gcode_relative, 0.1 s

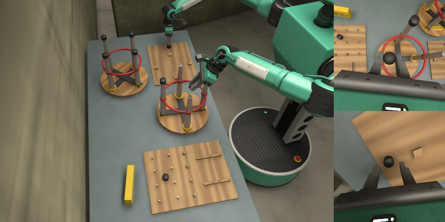R 563 -596 56, 0 0 -100, 37 93 0, 47. L 662 36 305, 54 -19 -82, -33 -94 0, 29. Base. Camera 1021 787 1172, -19 -59 -79, -95 30 0

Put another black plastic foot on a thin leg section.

T2 G91 G1 X-16.4 Y-14.4 Z-2.9 A0.3 B-0.1 C-0.8 S0.0
